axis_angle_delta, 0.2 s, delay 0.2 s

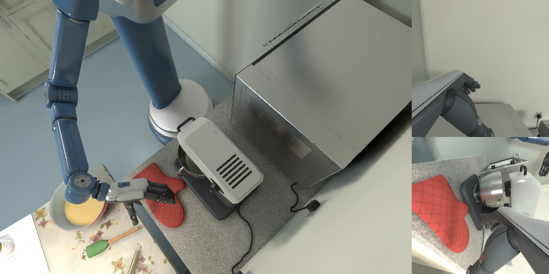R 613 -683 1021, 66 -16 -74, 30 95 6, 136, tips 21 -16 175, 30 148 177, 6 149 178, -18 150 173, -40 147 146. L 825 137 1547, 18 -71 -68, -97 0 -26, 136, tips 21 15 175, 30 -148 177, 6 -149 178, -18 -150 173, -40 -147 146. Camera 870 -598 1950, -28 28 -92, 78 62 -5

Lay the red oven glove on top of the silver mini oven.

right position: 1.1 2.3 -3.2; thumb: 0.0 0.0 0.0; index: 0.0 0.0 0.0; middle: 0.0 0.0 0.0; ring: 0.0 0.0 0.0; little: 0.0 0.0 0.0
left position: 0.0 0.0 0.0; rotation: -0.74 -0.67 0.07 0.1
